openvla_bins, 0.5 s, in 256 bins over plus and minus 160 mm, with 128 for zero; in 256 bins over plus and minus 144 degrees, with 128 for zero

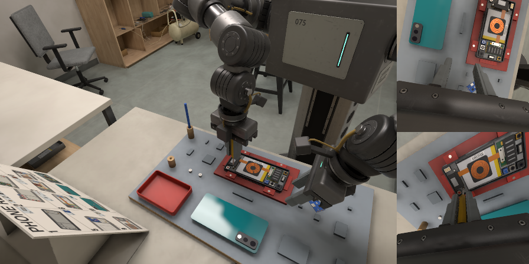R 96 56 628, 11 75 65, 70 40 -58, 14. L 214 131 507, -30 53 79, 54 -59 60, 42. Camera 552, -10 -75 -65

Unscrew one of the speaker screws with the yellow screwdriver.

128 129 127 134 171 165 0 128 128 128 128 128 128 97
